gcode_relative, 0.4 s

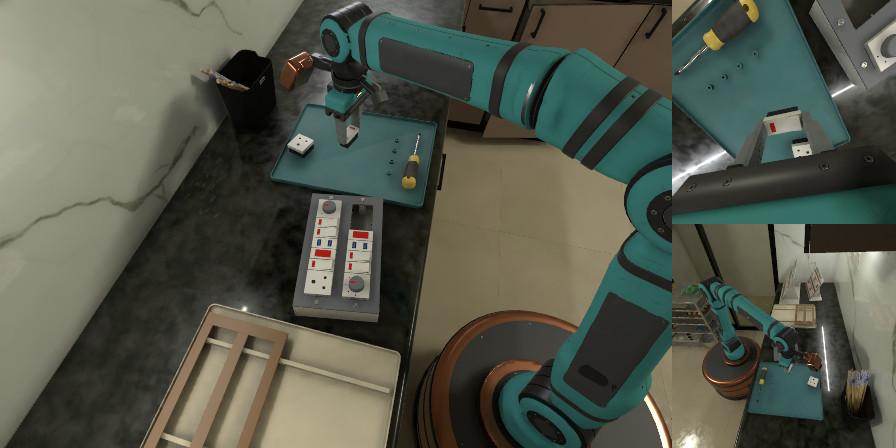R 538 -495 123, 0 -1 -100, 50 87 -1, 49. Base. Camera 513 157 692, 6 -57 -82, -100 -6 -3

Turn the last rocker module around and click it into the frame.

G91 G1 X-8.1 Y49.3 Z-0.4 A-0.3 B0.0 C32.4 S38.9
